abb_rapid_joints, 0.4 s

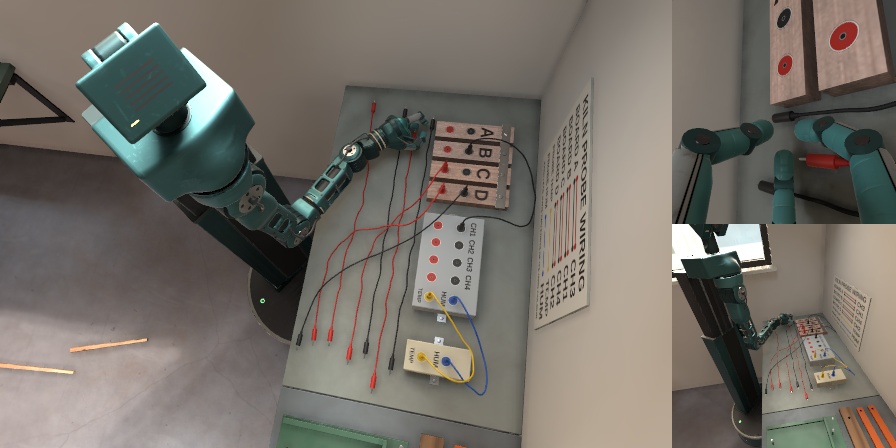R joints -96 1 89 -102 -18 -78, 98 526 48, 17 79 -59, -13 -57 -81, 23, tips 0 -20 152, 17 10 152, -17 10 152. Torso joints 666. Base. Camera 550 -42 1247, -33 15 -93, 70 70 -14
MoveAbsJ [-95.6,1.2,89.1,-102.3,-18.0,-78.2], vmax, fine, tool0;
g_MoveTo 22.9;
Set_thumb [0.0,-19.6,152.1];
Set_index [17.3,10.0,152.1];
Set_middle [-17.1,9.9,152.1];
Set_torso [665.8];
Set_base [0.0,0.0,0.0];

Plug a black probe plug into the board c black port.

MoveAbsJ [-92.2,6.5,79.4,-124.3,-14.6,-55.5], vmax, fine, tool0;
Set_thumb [0.0,-18.9,152.1];
Set_index [17.1,10.0,152.1];
Set_middle [-16.8,9.9,151.8];
